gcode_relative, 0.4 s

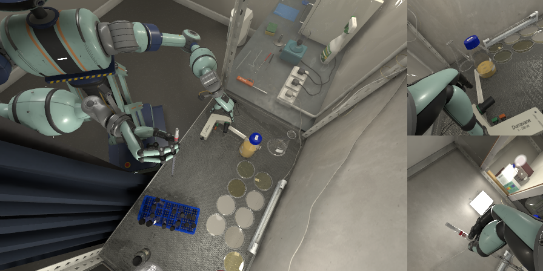R 580 353 504, 15 98 -14, 99 -14 9, 3, tips 15 37 124, 23 55 125, 6 55 125, -10 43 56. L 330 598 115, 6 -6 -100, -60 -80 1, 72, tips 15 12 123, 15 -106 124, 6 -44 74, -10 -40 66. Camera 751 368 945, -37 13 -92, 22 97 5

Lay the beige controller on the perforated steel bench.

T1 G91 G1 X0.0 Y0.0 Z0.0 A0.0 B0.0 C0.0 S0.0
T2 G91 G1 X-10.8 Y1.6 Z-16.4 A2.3 B3.3 C-0.8 S71.8
